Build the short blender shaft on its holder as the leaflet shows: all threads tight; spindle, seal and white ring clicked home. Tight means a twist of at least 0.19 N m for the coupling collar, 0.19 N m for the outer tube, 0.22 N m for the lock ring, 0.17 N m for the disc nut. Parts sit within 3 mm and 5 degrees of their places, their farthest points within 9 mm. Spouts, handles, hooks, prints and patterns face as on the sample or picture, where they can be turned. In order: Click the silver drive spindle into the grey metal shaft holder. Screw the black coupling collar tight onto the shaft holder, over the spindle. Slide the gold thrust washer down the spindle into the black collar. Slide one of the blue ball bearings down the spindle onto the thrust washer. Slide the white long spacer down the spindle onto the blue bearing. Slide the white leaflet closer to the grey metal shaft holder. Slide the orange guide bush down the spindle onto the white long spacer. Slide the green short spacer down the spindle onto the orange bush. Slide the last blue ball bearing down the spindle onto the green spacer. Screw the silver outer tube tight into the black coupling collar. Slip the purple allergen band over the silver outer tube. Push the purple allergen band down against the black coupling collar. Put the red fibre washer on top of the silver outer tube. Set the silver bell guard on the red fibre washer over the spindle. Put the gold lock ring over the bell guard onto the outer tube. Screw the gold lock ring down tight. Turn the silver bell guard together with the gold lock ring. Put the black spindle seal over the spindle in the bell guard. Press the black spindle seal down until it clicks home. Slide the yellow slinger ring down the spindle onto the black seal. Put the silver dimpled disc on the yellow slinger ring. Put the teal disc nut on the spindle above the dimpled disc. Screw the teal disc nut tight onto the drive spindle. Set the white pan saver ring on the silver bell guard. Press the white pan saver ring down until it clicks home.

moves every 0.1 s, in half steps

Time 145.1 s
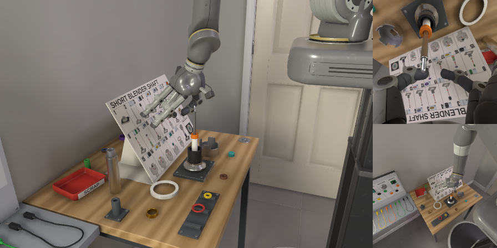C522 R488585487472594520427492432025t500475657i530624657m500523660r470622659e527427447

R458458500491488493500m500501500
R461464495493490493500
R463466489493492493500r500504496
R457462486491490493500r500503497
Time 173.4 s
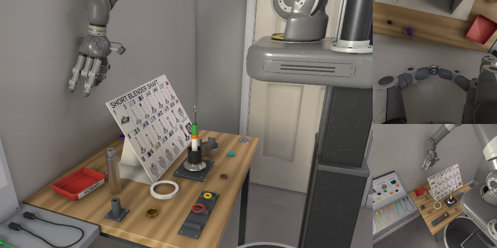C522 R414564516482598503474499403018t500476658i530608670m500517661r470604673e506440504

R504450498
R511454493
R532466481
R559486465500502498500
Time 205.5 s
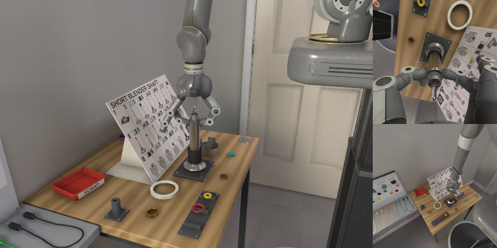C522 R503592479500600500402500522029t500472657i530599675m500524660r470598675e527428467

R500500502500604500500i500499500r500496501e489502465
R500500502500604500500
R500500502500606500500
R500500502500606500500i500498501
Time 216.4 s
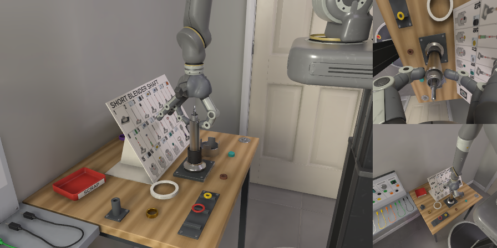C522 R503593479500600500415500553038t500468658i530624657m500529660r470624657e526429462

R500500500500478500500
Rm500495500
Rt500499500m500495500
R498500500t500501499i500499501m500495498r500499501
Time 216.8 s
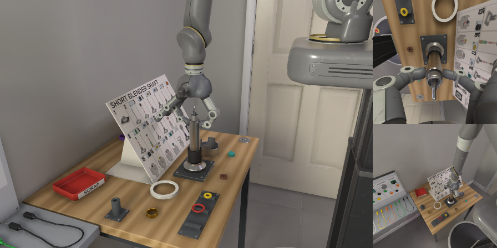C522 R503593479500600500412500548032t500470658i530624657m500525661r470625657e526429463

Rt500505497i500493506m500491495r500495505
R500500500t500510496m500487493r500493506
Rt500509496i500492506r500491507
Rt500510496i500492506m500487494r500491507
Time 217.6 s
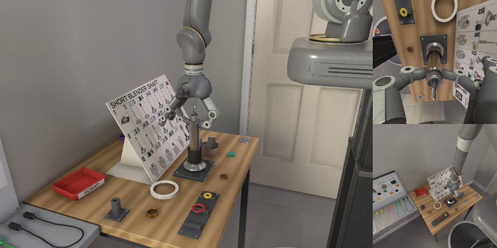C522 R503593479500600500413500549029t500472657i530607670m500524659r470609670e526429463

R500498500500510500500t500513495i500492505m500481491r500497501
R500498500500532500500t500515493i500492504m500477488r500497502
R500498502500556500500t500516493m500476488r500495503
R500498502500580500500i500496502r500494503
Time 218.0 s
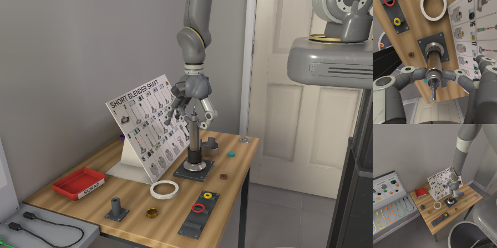C522 R503593479500600500432500573028t500472658i530598675m500523659r470604672e525429461

R500498500500594500500i500496502r500497502e489506461
R500500502500598500500r500498501
R500500502500598500500r500497501
R500498502500596500500r500499500
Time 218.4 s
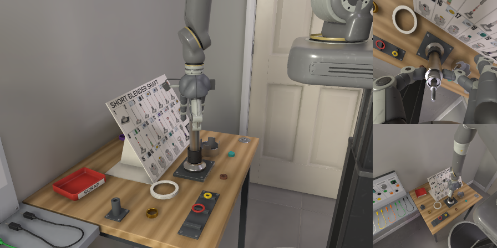C522 R503593479500600500501500600028t500472658i530595676m500523660r470599675e523431453

R500500502500596500500r500498501
R500500502500598500500t500516492r500497501
R500498502500598500500
R500500502500596500500
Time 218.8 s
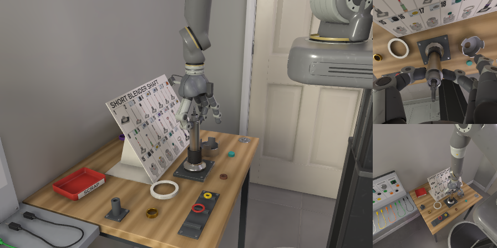C522 R503593479500600500569500573028t500472658i530595676m500523660r470596676e521433443

R500500502500596500500r500498501
R500498502500598498500
R500500502500598498500
R500500502502598500500
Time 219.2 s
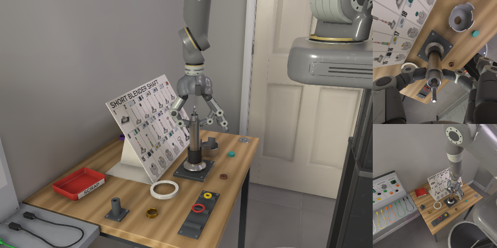C522 R503593478500600500600500507028t500472657i530595676m500523660r470595676e519438432

R502498504502586500500
R503498506500558500500
R503500508500532500500
hold
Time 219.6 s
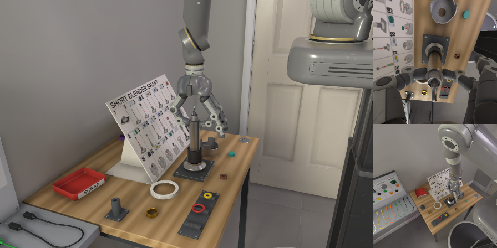C522 R503593478500600500595500469028t500472657i530595676m500523660r470595676e519441426

R502498504500504500500
hold
hold
Rt500509497m500486494
R502496504t500501500m500498500
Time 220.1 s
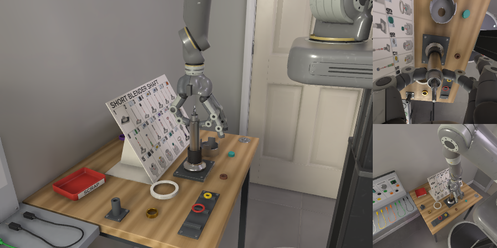C522 R503593478500600500595500469028t500472657i530595676m500524660r470595676e519441426

R502486504500498500500t500499500m500501500
R502478504500490500500m500499499
R503470508500468500500t500499499m500500499
R501466514500446500500t500497499m500501499
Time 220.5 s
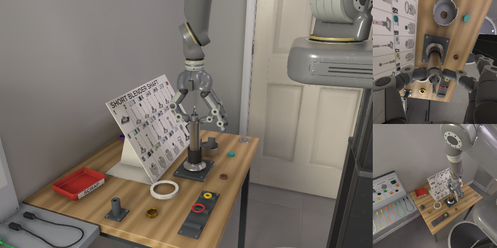C522 R503589479500600501598500480031t500471658i530595676m500525660r470595676e521437427

R498464522498432498500t500491502i500512493m500511502r500512493
R496464528498426498500t500491503i500517491m500511503r500519490
R495466531498426500500i500520488r500520488
R493468533498424500500i500516489r500516489
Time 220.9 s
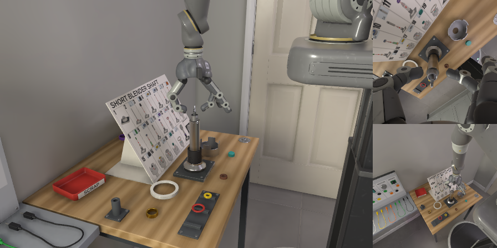C522 R503581485500600499594500535049t500463660i530610668m500535663r470613667e526429437

R493470535498424498500i500513490r500506495
R491472535498424498500i500509492r500506495
R491472535498424498500i500506495r500506495
R489474535500426498500
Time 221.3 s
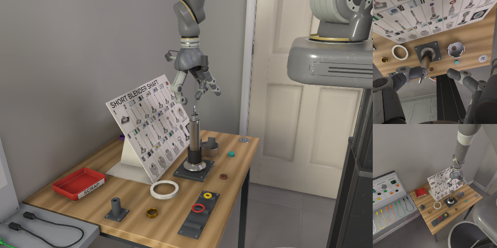C522 R501574493502600498558500581052t500461661i530623658m500536663r470616665e530424446

R489476533500426498500
R487478533500424496500r500505496
R487480533500424496500r500505496
R487480531500426498500r500505496e508494525
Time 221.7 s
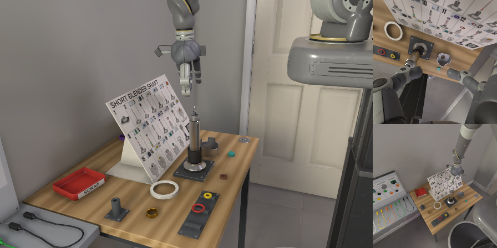C522 R498569500505600500503500600052t500461661i530625657m500536663r470621661e533422454

R484480529500426498500r500504496
R484482529500424498500
R484486529500424498500r500503497
R482486530502424498500r500505496
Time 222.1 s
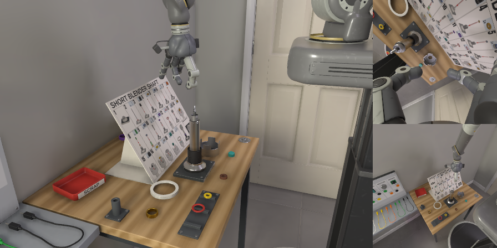C522 R494565507505600503447500585052t500461661i530625657m500536663r470621660e535420460

R482486526502426498500
R482486524502426498500r500503497
R482488524502424498500
R478488524504424500500
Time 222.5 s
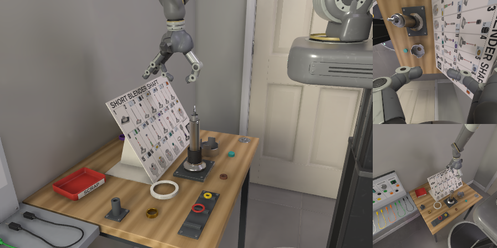C522 R490562513504600507409501541052t500461661i530625657m500536663r470625657e537419466

R478490522504424500500
R478492520502424500500
R478492520502426500500
R476492520502426502500
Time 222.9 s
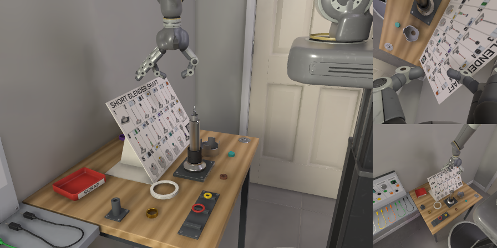C522 R485560517499599510401501483052t500461661i530625657m500536663r470625657e540419472

R474494520502424502500
R474494522502424502500
R472496525502424502500
R470498527502426502500
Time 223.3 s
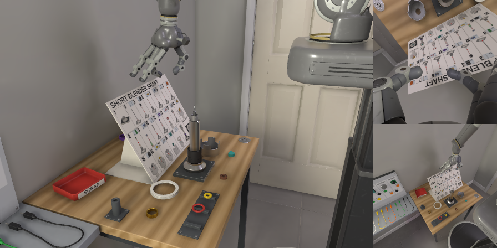C522 R479559522492599509428501431052t500461661i530625657m500536663r470625657e543419481

R471500531500432504500e510516545
R473500534500440504500e508518547
R481500532500456502500e507516540
R490500523500474502500
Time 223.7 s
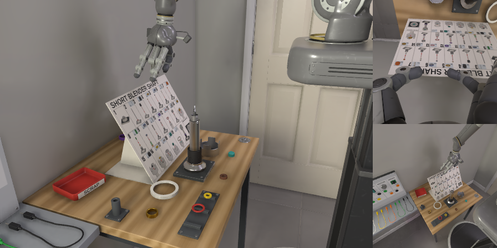C522 R473559529487599505465500406052t500461661i530625657m500536663r470625657e545423491

R495500510500488502500
R498500502500496500500
hold
hold
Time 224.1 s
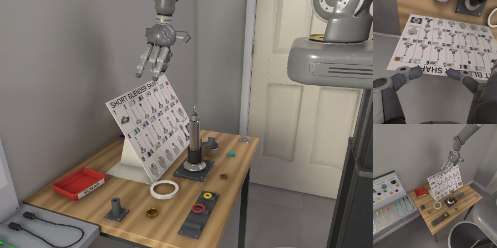C522 R472559530487599504471500404052t500461661i530625657m500536663r470625657e545424492

B501500500
B509500500
B524500500
B539500501
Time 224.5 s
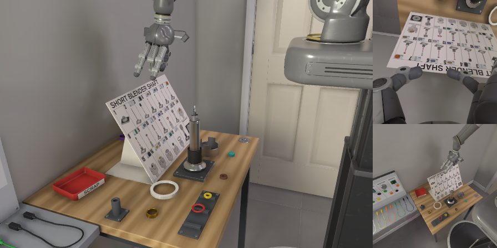C522 R469558532486599504471500404052t500461661i530625657m500536663r470625657e541424494

B548500501
B548500501
B541500501
B528500501
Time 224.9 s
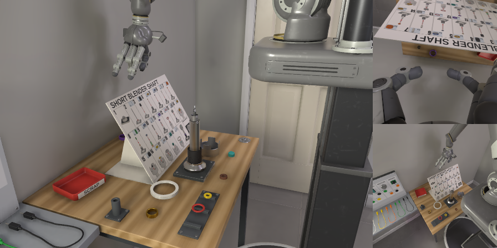C522 R448559539487599504471500404052t500461661i530625657m500536663r470625657e522424501

R504498500 B512500500
hold
hold
hold
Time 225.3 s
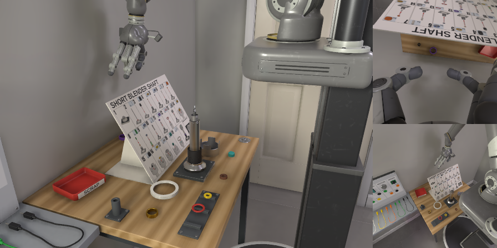C522 R446559540487599504471500404052t500461661i530625657m500536663r470625657e519424502

hold
hold
hold
R492506503
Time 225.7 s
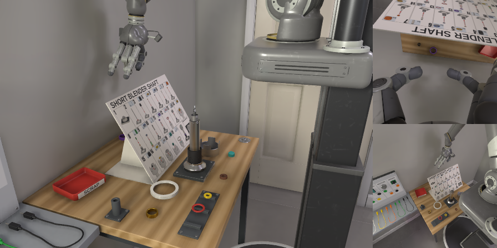C522 R446559540487599504471500404052t500461661i530625657m500536663r470625657e519424502

R477516510
R461528515
R450536520
R446542523
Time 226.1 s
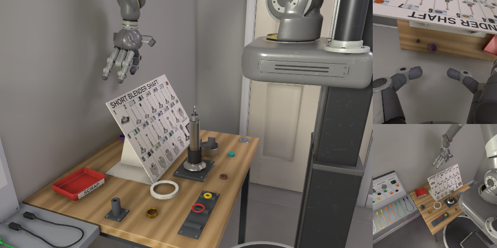C522 R438565543487599504471500404052t500461661i530625657m500536663r470625657e512431506

R448546523
R457556518
R469566513502502502500
R485576507
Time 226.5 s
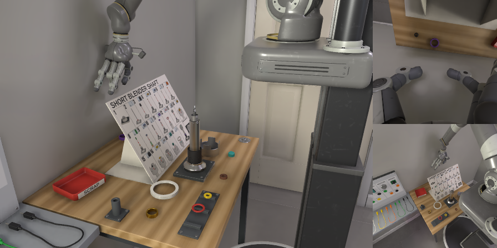C522 R428577547488599504470500404052t500461661i530625657m500536663r470625657e503444510

R496580502
R500582500
R500582498
R500582498
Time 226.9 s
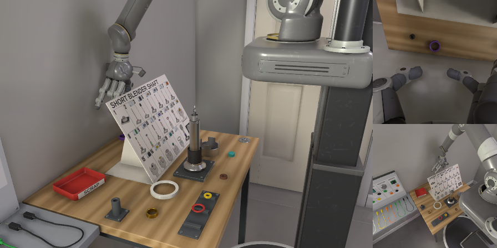C522 R428596547487599504470500405052t500461661i530625657m500536663r470625657e497456513

R500582500
R502582500
R502580500
R500580500
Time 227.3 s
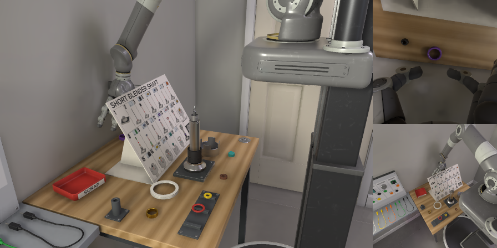C522 R428614547487599504470500405052t500461661i530625657m500536663r470625657e493469516

R500574500
R500556500
R500534502
R502516500
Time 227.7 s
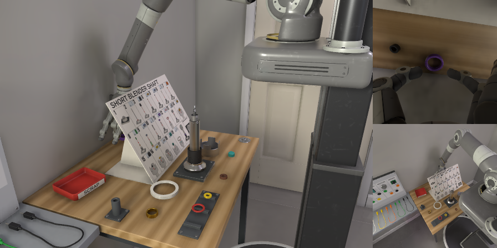C522 R428627547487599504470500405052t500461661i530625657m500536663r470625657e491480518

hold
hold
hold
R498506500
